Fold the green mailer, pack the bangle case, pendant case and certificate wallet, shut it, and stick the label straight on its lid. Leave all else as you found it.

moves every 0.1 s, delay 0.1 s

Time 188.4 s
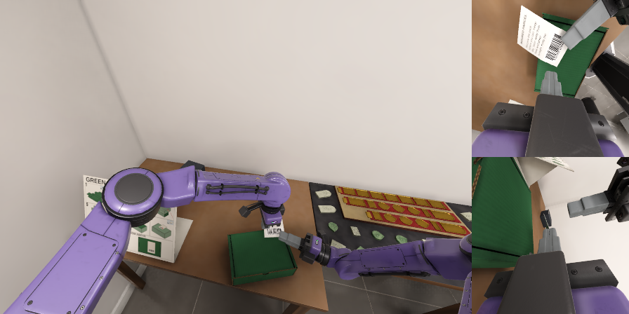C539 R543659331409503542500400506000e623583284 L529648335500600503515503401000e456566304

R483496460500487500500
R490497476500493500500
hold
hold
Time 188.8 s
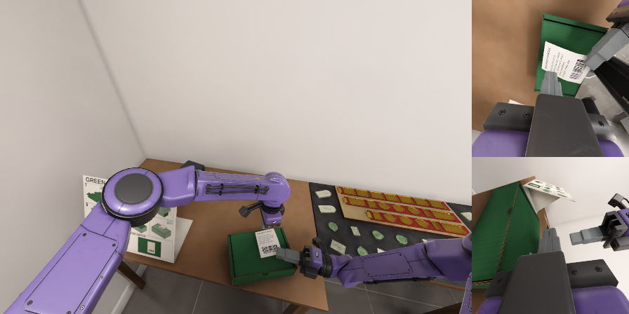C539 R537657317403503526499400507000e623581284 L529648335500600503515503401000e456566304

hold
hold
hold
hold
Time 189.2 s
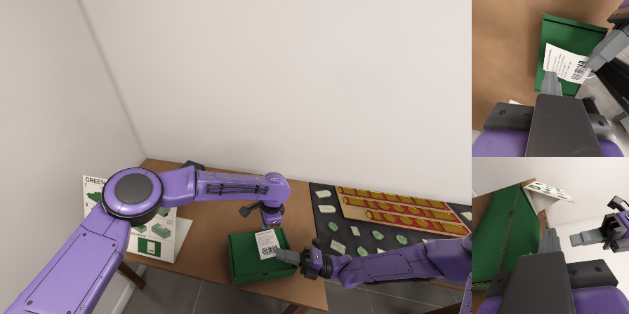C539 R537657317403502525499400507000e623581284 L529648335500600503515503401000e455566304

R499500500 L499500500
hold
hold
L499500500
hold
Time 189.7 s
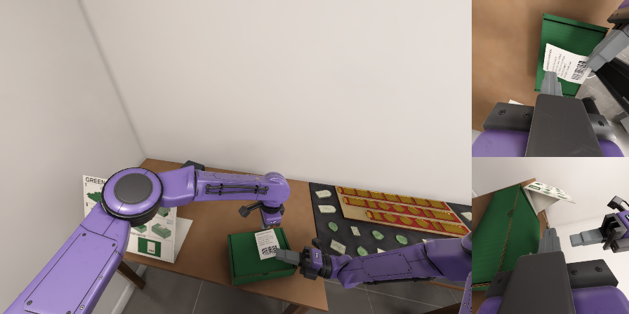C539 R537658317403503525499400507000e623581284 L529648335500600503515503401000e455566304

hold
R500507499498499500500 L500508500
R501514499496499499500 L501517500e503514502
R501519499493499499500 L502524500
R501517500492500498500 L502525500
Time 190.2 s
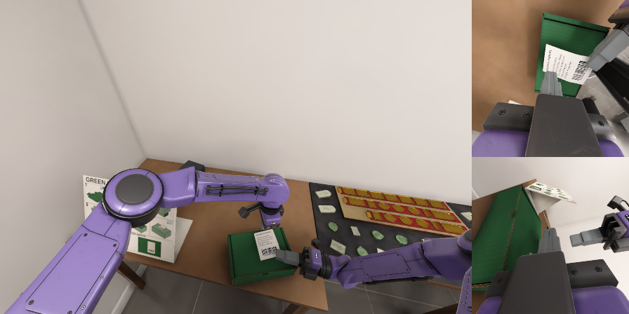C539 R537660316403504524499400509000e621583287 L529651336499600503515503401000e456570305

R500514500489500498500 L501524500
R500510500486500498500 L501524499500501500500
R500507500483500497500 L501524499
R500505500482500497500 L502524499
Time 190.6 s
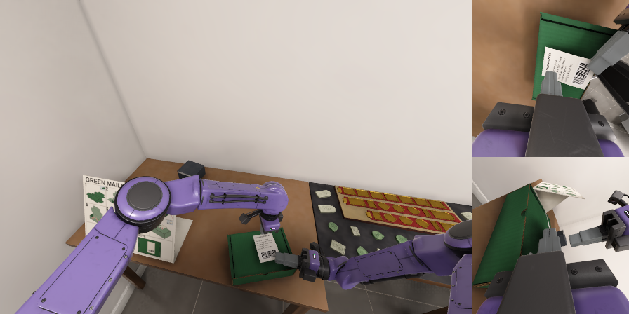C539 R537665316403508523497402521000e619583289 L529659335499600503515503401000e457573305

R500503500487500497500 L501517500
R500501500493500499500
hold
hold
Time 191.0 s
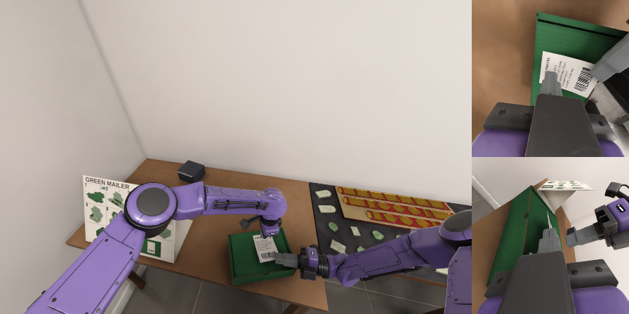C539 R538666316403515521494407537000e617579291 L530666335499600503514503401000e459577304

hold
L500510500
L500520500e502515499
L500525499
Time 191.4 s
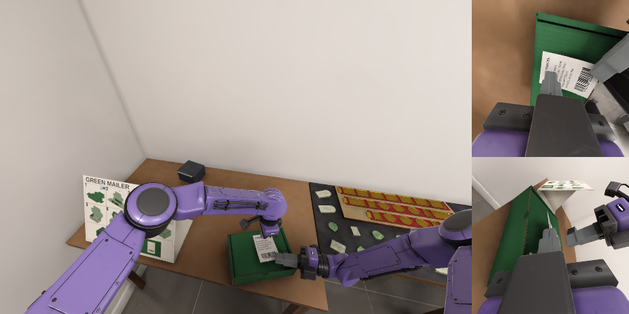C539 R538666316403515521494407537000e617580291 L530667335499600503514503401000e460579304

L500520500
L500512500
hold
hold
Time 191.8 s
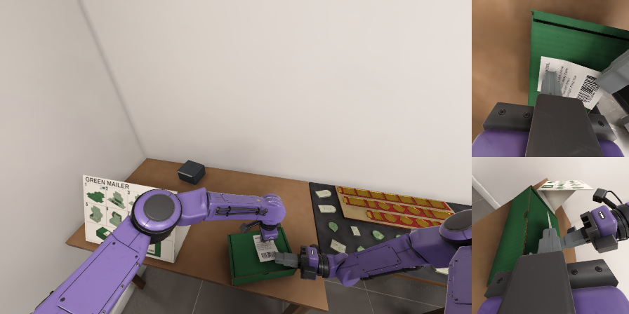C539 R538666317403515521494407537000e617579292 L530672336500600503514503401000e461582304

R500500499500500500510
R500498499500500500509
R499497499
hold
